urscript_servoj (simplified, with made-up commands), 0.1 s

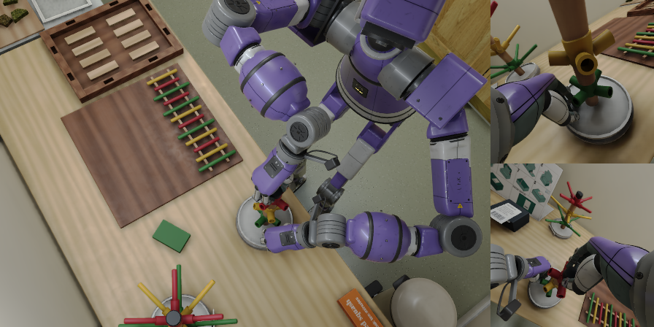R joints 137 13 -98 101 85 -84 98, 465 65 258, -16 7 -98, 98 -14 -17, 21, tips 20 27 123, 25 63 124, 7 64 124, -11 43 56. L joints 72 52 -63 109 65 -53 24, 478 113 39, -15 -20 -97, -85 52 3, 4, tips 15 -36 124, 24 -58 125, 6 -52 123, -10 -41 66. Torso joints 458. Base. Camera 817 237 1266, -32 -25 -92, -72 69 6
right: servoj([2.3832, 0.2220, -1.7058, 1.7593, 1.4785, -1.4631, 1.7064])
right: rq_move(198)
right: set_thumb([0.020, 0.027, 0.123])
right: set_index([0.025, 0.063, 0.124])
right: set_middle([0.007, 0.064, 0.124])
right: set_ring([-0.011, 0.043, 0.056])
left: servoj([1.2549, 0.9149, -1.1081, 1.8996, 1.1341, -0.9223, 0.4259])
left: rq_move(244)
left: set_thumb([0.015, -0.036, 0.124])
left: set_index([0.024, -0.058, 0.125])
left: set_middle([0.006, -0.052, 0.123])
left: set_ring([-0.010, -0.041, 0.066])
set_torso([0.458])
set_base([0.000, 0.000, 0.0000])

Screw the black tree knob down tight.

right: servoj([2.3476, 0.2733, -1.6766, 1.7868, 1.4601, -1.3796, 1.4935])
right: rq_move(238)
right: set_thumb([0.018, 0.067, 0.105])
right: set_index([0.020, 0.045, 0.117])
right: set_middle([0.005, 0.044, 0.115])
right: set_ring([-0.010, 0.043, 0.056])
left: servoj([1.2463, 0.9110, -1.1144, 1.8897, 1.1373, -0.9167, 0.4200])
left: rq_move(224)
left: set_thumb([0.015, -0.035, 0.124])
left: set_middle([0.007, -0.067, 0.130])
set_base([0.000, 0.000, -0.0002])
